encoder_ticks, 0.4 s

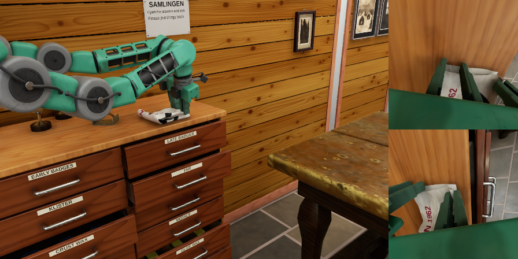R joints -15 38 16 50 159 106 162, 658 -10 966, 22 28 -94, 4 -96 -28, 6. L joints -12 55 8 32 146 106 148, 690 89 957, 14 -2 -99, -19 -98 0, 30. Torso joints 348. Base. Camera -17 -904 1309, 59 73 -34, 77 -64 -5
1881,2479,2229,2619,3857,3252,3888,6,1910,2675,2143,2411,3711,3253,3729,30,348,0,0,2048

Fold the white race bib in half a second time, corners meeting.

1881,2479,2229,2619,3857,3252,3888,0,1910,2707,2135,2392,3709,3259,3725,30,348,0,0,2048
